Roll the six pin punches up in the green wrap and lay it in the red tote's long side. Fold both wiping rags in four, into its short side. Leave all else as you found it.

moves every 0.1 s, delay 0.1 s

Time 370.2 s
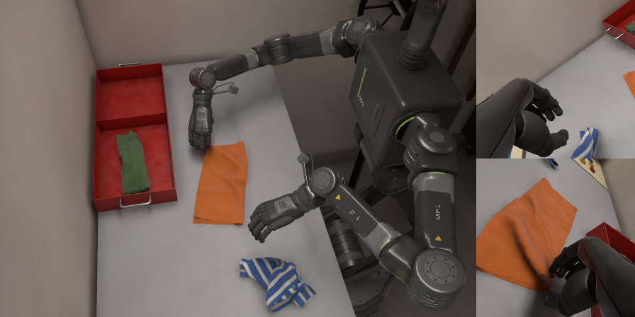C552 R474797503500600499493499400027t515525624i521567626m504567625r488568621l472570609e537753569 L516761397480598496595521523021t515472624i521436625m504435625r488435622l472433609e595712339

R502468528496506500500
R503467534496507500500
R504467536496507500500
R504468536496506501500
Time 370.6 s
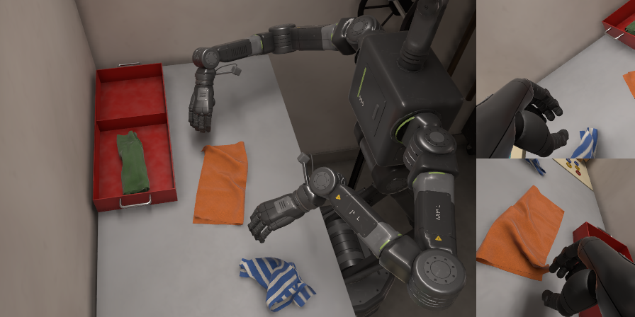C552 R475784515499600494484494401027t515525624i521568626m504567625r488568621l472570609e542748580 L516761397480598496595521523021t515472624i521436625m504435625r488435622l472433609e595712339

R503475527496505500500
R502486514498503500500
hold
hold
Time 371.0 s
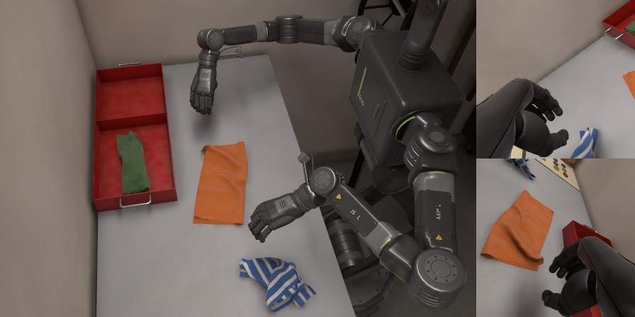C552 R476777522498600491480491402027t515525624i521568626m504567625r488568621l472570609e546745585 L516761397480598495595521523021t515472624i521436625m504435625r488435622l472433609e595712339

hold
hold
hold
L495502505499508499500t500506500i500493500m500493500r500493500l500493500
L488506510499515499500
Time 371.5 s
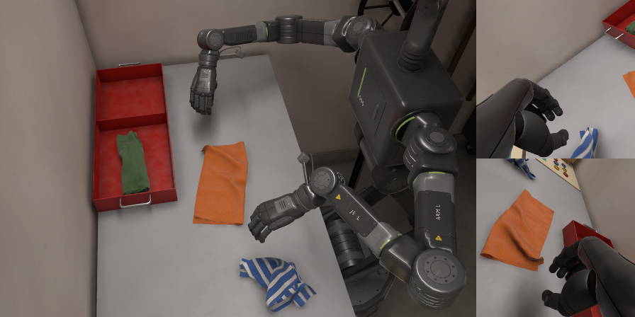C552 R476778522498600491480491402027t515525624i521568626m504567625r488568621l472570609e546745585 L516761397480598496595521522022t515472624i521435625m504435625r488435622l472432609e594712339

L485509512499519498500t500506500
L485509512500519498500e493497502
L485509512500519498500
L484508513500519499500
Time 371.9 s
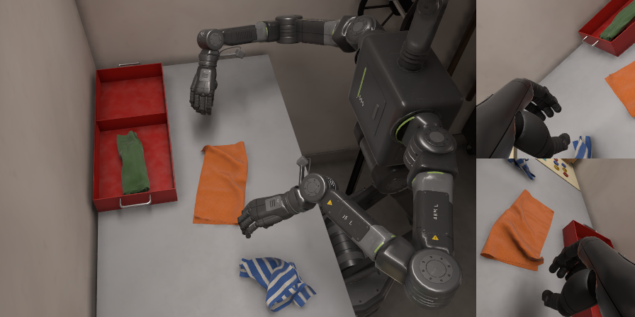C552 R476778522498600491480491402027t515525624i521568626m504567625r488568621l472570609e546746585 L510765402482598499598518497035t515478624i521429625m504428625r488428622l472426609e592711340

L485508513500518499500
L485509513500518498500
L485508513499519498500
L485508513499519499500
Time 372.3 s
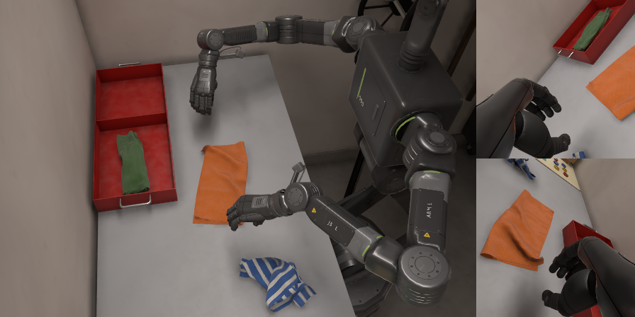C552 R476778522498600491480491402027t515525624i521568626m504567625r488568621l472570609e546745585 L504769408485599503595515471035t515478624i521429625m504428625r488428622l472426609e586711342

L485508512500519499500
L485509512500519498500
L485508513500519498500
L486509513499519498500
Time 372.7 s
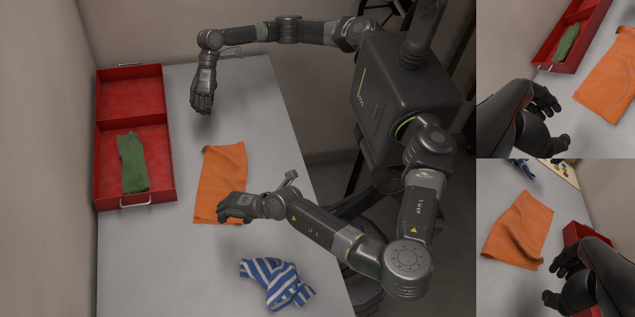C552 R476778522498600491480491402027t515525624i521568626m504567625r488568621l472570609e546745585 L497773413489599506584512447035t515478624i521429625m504428625r488428622l472426609e577710346

L486509512499518499500e478499511
L487510512499519499500e478504512
L487512513499519499500e478510513
L488514513499519499500e478515514
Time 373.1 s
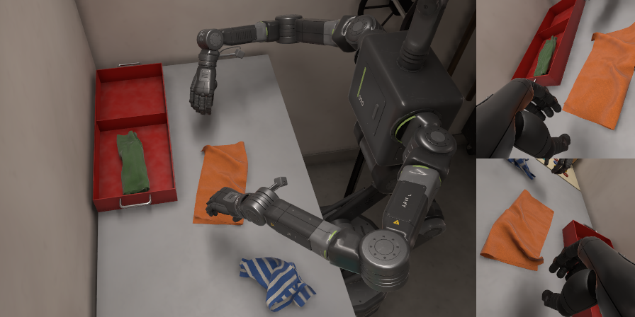C552 R476778522498600491480491402027t515525624i521568626m504567625r488568621l472570609e546745585 L492777419493600507567510427035t515478624i521429625m504428625r488428622l472426609e568712351

L488513513499519500500
L489513513498519500500
L489514512498519500500
L490515512498519500500
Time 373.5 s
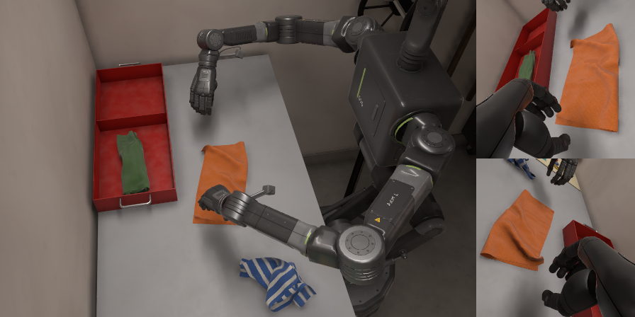C552 R476778522498600491480491402027t515525624i521568626m504567625r488568621l472570609e546745585 L487783424496600506546507412035t515478624i521429625m504428625r488428622l472426609e559719358

L490515512499519500500
R501499500 L489515513498519500500
L489515512498519499500
L489515513498519499500e475510534
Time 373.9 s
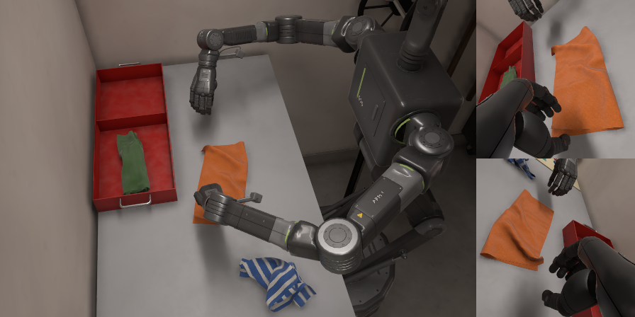C552 R476778522498600491480491402027t515525624i521568626m504567625r488568621l472570609e546745585 L482790429498600505521505402035t515478624i521429625m504428625r488428622l472426609e550726369

L490515512498518500500
L491514512498518500500
L495509507499512500500
hold
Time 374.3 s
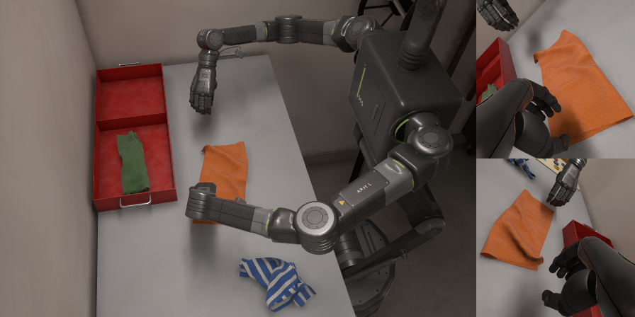C552 R476778522498600491480491402027t515525624i521568626m504567625r488568621l472570609e546745585 L478796434500600503496503400035t515478624i521429625m504428625r488428622l472426609e542730382

hold
hold
hold
hold
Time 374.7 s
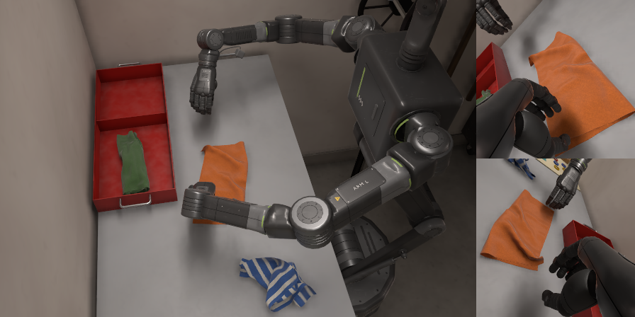C552 R476778522498600491480491402027t515525624i521568626m504567625r488568621l472570609e546745585 L478796434500600503494503400035t515478624i521429625m504428625r488428622l472426609e542730382

hold
L501499499
hold
hold
R502499499 L502499499
